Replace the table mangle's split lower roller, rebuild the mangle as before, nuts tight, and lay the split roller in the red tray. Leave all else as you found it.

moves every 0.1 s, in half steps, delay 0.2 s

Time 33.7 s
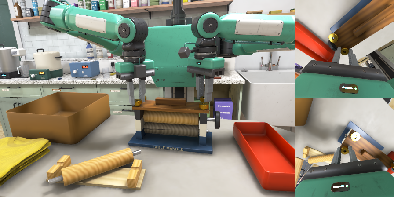C517 R488550403499600501581501558025e414477455 L542549403500600500445500584025e634503412

R508498497499376496500e494526494 L501500504500376500500
R508498499501376496500e494526494 L499500504500376500500
R506498500501378496500e495526493 L499500504500378500500
R507498502501378496500 L499500504500376500500
R507498502501376496500e496522495 L499500503500376500500
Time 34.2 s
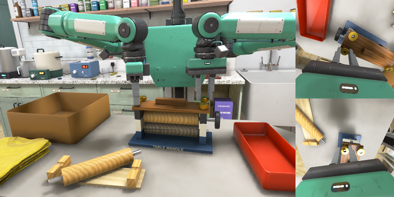C517 R488550403498600500472500596025e412484454 L542549403500600500402500478025e634499413

R505498502501374497500 L499500503500374500500e496484501
R506498504501376497500 L499500503499376498500
R504498505501378497500 L499500503499376498500
R504498505501378497500e498522494 L499500503500376500500e497484503
R502498506501376497500 L499500503500376500500
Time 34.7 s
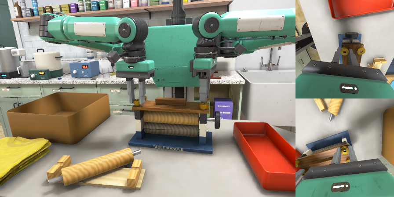C517 R489550402499600499404499529025e411488453 L542549403500600500466500406025e634495413

R502498506501378497500e499518496 L498500501500378500500
R499494504501404497500 L498500501500378500500
R499490504502450499500 L498500501500378500500
R498488505 L498500501499376498500e497480503
L500500500499376498500
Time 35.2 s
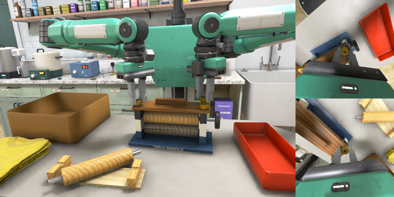C517 R489550402500600499426499432025e411492452 L542549403500600500568500427025e634491414

R498488505500500500500 L500500500497402499500
L500500500497450499500
hold
hold
L500500500500450500500
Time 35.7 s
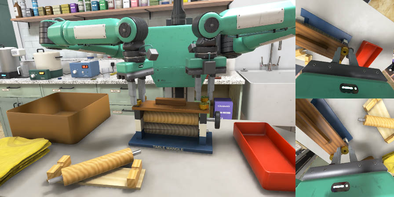C517 R489550402500600500431500428025e410493452 L542549403500600500600500506025e634487415

L500500500499400498500
L500500500499378498500e493476505
L500500500497376499500
L500500500499378498500
L500498500499384498500
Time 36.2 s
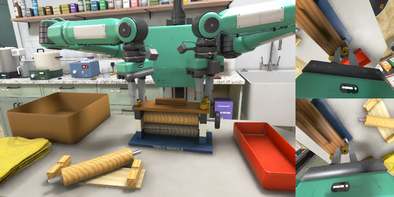C517 R489550402500600500431500428025e410493452 L542549403499600501581500559025e633484416

L501494502499424498500
L501490502
hold
hold
R497492503
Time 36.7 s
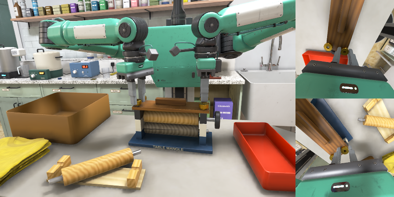C517 R489550402500600500431500428025e410493452 L542549403500600500518500598025e633480417

R497496503500500500511
R497498503
hold
hold
R501498504501508502500
R501498504501548502500 L501490502
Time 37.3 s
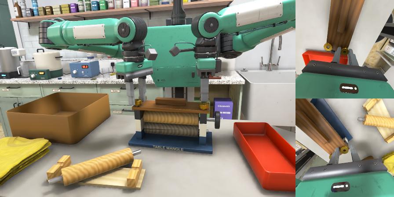C517 R489550402500600500431500428036e410493452 L542549403500600500518500598025e633480417

R501498502500594500500e506490498
R501498502500618500500
R501498504501622502500e504482501
R501498504501620502500
R501496502499620503500
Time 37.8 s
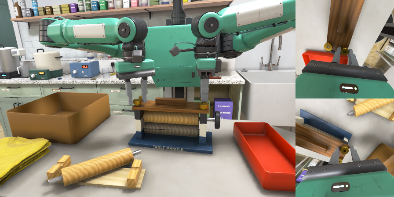C517 R489550402500600500403500476036e410491453 L542549403500600500518500598025e633480417

R501498504501620502500e503482503 L501494502
R501498504500624500500 L501498502500498500510
R501498502498622501500
R501498502501622502500e507480502 L501500502500508500500
R501500502501622502500 L501502502500550500500
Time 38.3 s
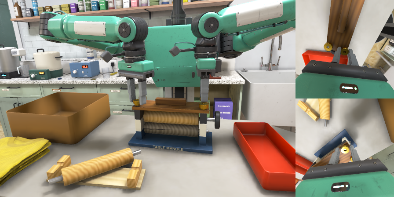C517 R489550403500600500434500575036e412486453 L541549403500600500517500598032e633480417

R501498502501624502500 L503502501500594500500e500518494
R501498502498622501500 L503500503500616500500
R501498502498622501500 L501498504498622501500
R501498504501622502500e511480500 L499498504500622500500
R501498502501622502500 L499498503500624500500
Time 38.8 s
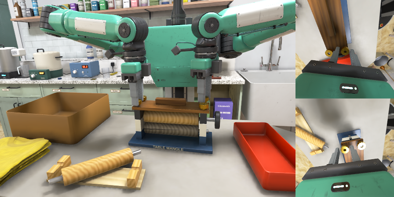C517 R489550402500600500539500592036e413480454 L542549403500600500567500574035e633483416

R503496501501620502500e513472502 L501500502501622502500e501520496
R501498502500622500500 L501500502501622502500
R501498502498622501500 L501498502500620500500
R501498504501622502500e516472503 L501498502500622500500
R501498502501620502500 L501498502501622502500
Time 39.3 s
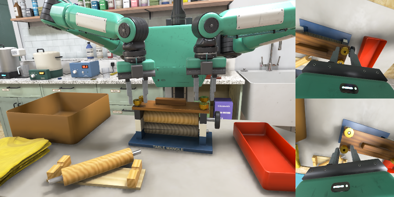C517 R489550402500600500600500507036e415474455 L542549403500600500596500473035e634488415

R501498502501622502500 L501498502501622502500e499516496
R501498502501624502500 L501498502498622501500
R501498502501622502500e525466504 L499498503498622501500
R501498504501620502500 L499498504501620502500
R501498504501612502486 L501498502501620502500
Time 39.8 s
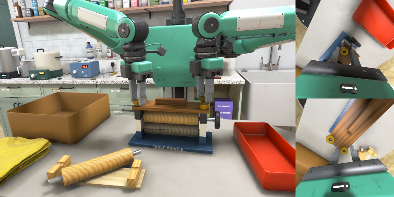C517 R489550402500600500550500413036e420466457 L542549403500600500518500402035e634493413

R501498502500572500500 L501498502500622500500e499514496
R501498502498518501500 L501500502500620500500
R501498502500454500500 L499498503500620500500
R501496502500406500500 L501498502500622500500
R499496503499384498496 L501498502500622500500e499510498
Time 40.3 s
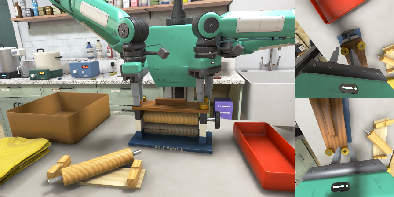C517 R489550402500600500479500402025e424459459 L542549403500600500421500439035e634498413

R498496501499378498500e480538490 L501498502500620500500
R499496498499378498500 L499498503500620500500
R499496498499376498500 L499500503500622500500
R499498498499376496500e485534493 L501500502501622502500
R501498497497376497500 L502500499501614502486
